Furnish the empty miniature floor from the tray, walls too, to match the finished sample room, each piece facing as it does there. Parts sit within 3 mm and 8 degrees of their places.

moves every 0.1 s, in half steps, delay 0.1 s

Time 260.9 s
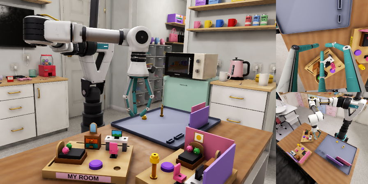C511 R503560455500600499527499404026t500481699i517510700m483510700e413484451

R553498646500474500500e575494512
R555496645500474500500e582490518
R554496644500474500500
R554496644502472499500
R552498645503472501500
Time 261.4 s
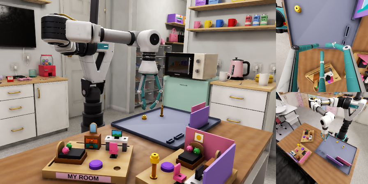C511 R514560483500600499544499410026t500481699i517510700m483510700e430482454

R554500644503472501500e598500536
R554500644502474499500e599496542
R554498644502474499500e601496548
R554496644502472499500e603496556
R554496644500472500500
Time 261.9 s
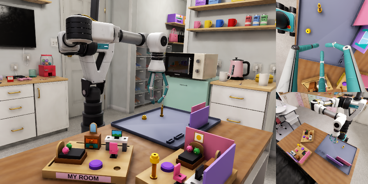C511 R525560510500600500560500420026t500481699i517510700m483510700e450481463

R551498638500472500500
R548498629500474500500
R539500608502476499500
R530502582502480499500
R517510554502486499500
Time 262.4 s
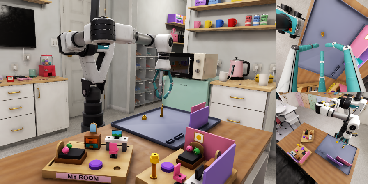C511 R535560535499600500573501432026t500481699i517510700m483510700e468481475

R509522529
R503532514
R501536506
R500532504
R499522503e500508500
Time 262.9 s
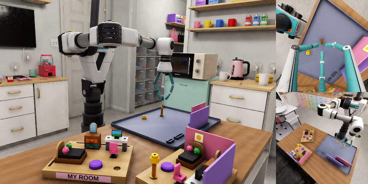C511 R537565540500600501576501435026t500481699i517510700m483510700e470485477

hold
hold
R499500503
hold
hold
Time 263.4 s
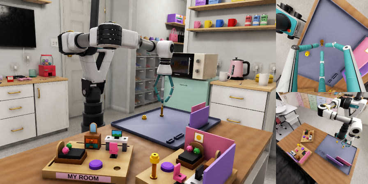C511 R537567540500600501576501435026t500481699i517510700m483510700e470485477

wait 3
R499500503
hold
hold
R501504502
R501510502497500499500
R501526502
R499540503
R499548503
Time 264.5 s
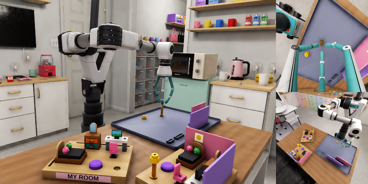C511 R537571539500600500576500435026t500481699i517510700m483510700e471487477

R499548503
R501538502
R499524503
R499512503
hold
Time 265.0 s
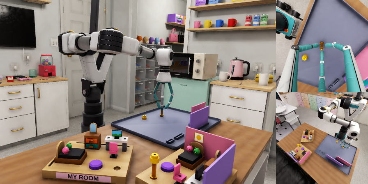C511 R537578539500600500576500435026t500481699i517510700m483510700e471491477

hold
hold
Rt500502500i497498500m503498500
Rt500504500i495497500m505497500
Rt500504500
Rt500504500i495497500m505497500
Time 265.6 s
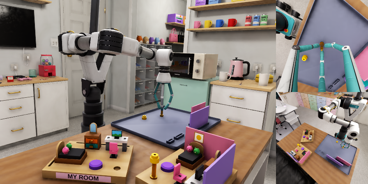C511 R537578539500600500576500435017t500484699i513508700m487508700e471491477

Rt500504500i495497500m505497500
Rt500504500i495497500m505497500
Rt500504500i495497500m505497500
Rt500502499i497498498m503498498
Rt500505498i492495496m508495496
Rt500508497i489493495m511494495
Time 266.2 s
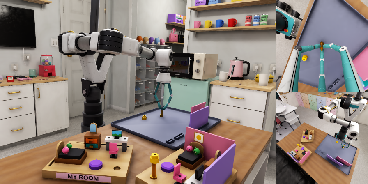C511 R537578539500600500576500435009t500488699i509505700m491505700e471491477

Rm510494496
R501492502i490494496
R500484500
R496464488
R490446473500498500500
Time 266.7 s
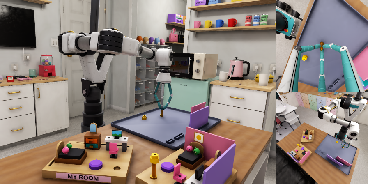C511 R537577539500600500576500435007t500488699i508505699m492505699e471490477

R482428444
R472422418e437454450
R467420395500498500500
R460426383
R459442377498496501500
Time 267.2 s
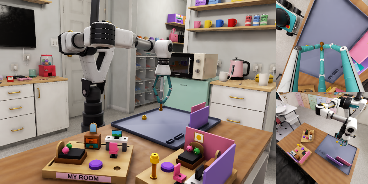C511 R533564526501600500577500436007t500488699i508505699m492505699e459482468

R458462375
R457478373
R457490373498498501500e413500456
R457494373e413500460
R457498373498498501500
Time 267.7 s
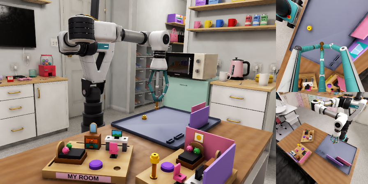C511 R524558500500600500578500437007t500488699i508505699m492505699e441481458

R457498373498496501500
R457498373
R457498373
R459496372498498501500
R458498375e432506484
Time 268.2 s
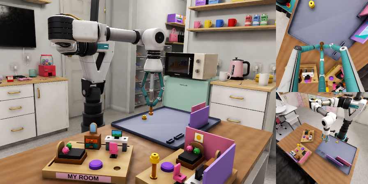C511 R516558475500600500579500439007t500488699i508505699m492505699e425483453

R458498375500498500500e439506487
R458498375500496500500e447506490
R457496373t500508497i491493496m509493496e452510491
R457498373e458510493
R457498373498498501500e461506496
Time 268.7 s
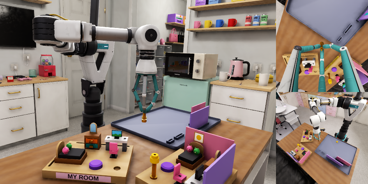C511 R508558450500600500580500440007t500488699i508505699m492504699e415484451

R457498373
R457496373497498499500
R457496373
R457498373497496499500
R457496373
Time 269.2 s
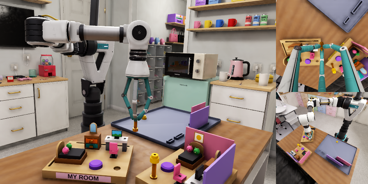C511 R499558424501600500581500441007t500488699i508504699m492504699e410485450

R458496375498496501500e516504500
R460496378e524500503
R462498386
R468500406498498501500
R476506429
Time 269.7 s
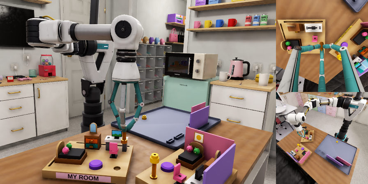C511 R491558400500600500582500443007t500488699i508504699m492504699e414486450

R484522457
R490540478
R496552493
R497554499
R499548503
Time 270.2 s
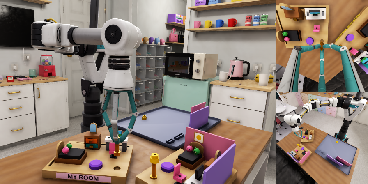C511 R489564392500600500583500444007t500488699i508504699m492504699e416490451

R499536503
R500524504499500498500
R500512504
hold
hold
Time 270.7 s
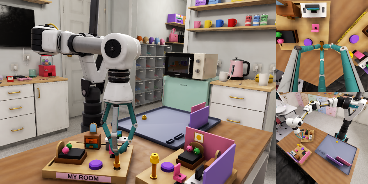C511 R489571392501600500583499444007t500488699i508504699m492504699e416492450

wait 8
R498496505
hold
hold
hold
hold
R500500504
R500502504
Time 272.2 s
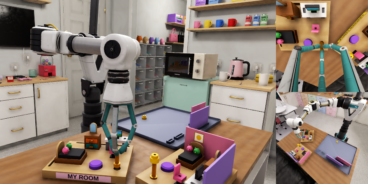C511 R489571392501600500583499444007t500488699i508504699m492504699e415492450

R500506504
R500508504
R500510504
R500510504e512502501
R499510503
